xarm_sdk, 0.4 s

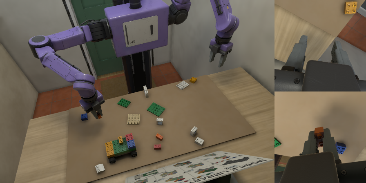R 467 -341 111, -1 -1 -100, 42 -91 0, 14. L 396 328 177, 0 0 -100, -95 -30 0, 48. Base. Camera 1011 -232 754, -69 12 -71, 28 96 -10
right.set_servo_cartesian([466.7, -341.1, 111.3, 180.0, 0.9, 24.7])
right.set_gripper_position(131)
left.set_servo_cartesian([396.2, 327.8, 176.6, 179.9, 0.1, -72.3])
left.set_gripper_position(438)
base.move(0.0, 0.0, 0.0)

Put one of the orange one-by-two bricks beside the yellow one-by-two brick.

right.set_servo_cartesian([584.4, -291.4, 110.7, 180.1, 0.3, 8.2])
right.set_gripper_position(4)
left.set_servo_cartesian([396.2, 328.1, 176.6, 179.9, 0.1, -72.3])
